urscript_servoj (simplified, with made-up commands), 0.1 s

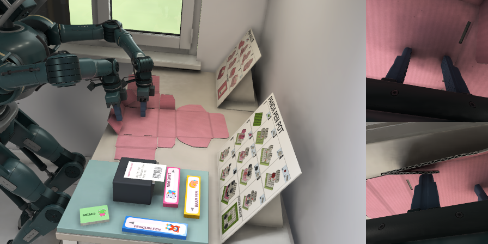R joints 113 27 -115 113 -86 68 -98, 422 -79 832, 17 1 -99, 0 100 1, 0. L joints 94 17 -102 80 -85 80 -118, 508 53 795, 1 1 -100, 0 100 1, 50. Torso joints 257. Base. Camera 587 -1276 1534, 6 86 -51, 100 -2 8
right: servoj([1.9645, 0.4795, -1.9996, 1.9699, -1.4999, 1.1891, -1.7080])
right: rq_move(255)
left: servoj([1.6453, 0.3038, -1.7795, 1.4039, -1.4817, 1.4021, -2.0550])
left: rq_move(140)
set_torso([0.257])
set_base([0.000, 0.000, 0.0000])

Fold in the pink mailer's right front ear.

right: servoj([1.9673, 0.4798, -1.9430, 1.8340, -1.3399, 1.2782, -1.8726])
left: servoj([1.6224, 0.2822, -1.8061, 1.3825, -1.4994, 1.3971, -2.0526])
left: rq_move(138)
set_torso([0.256])
set_base([0.000, 0.000, -0.0001])
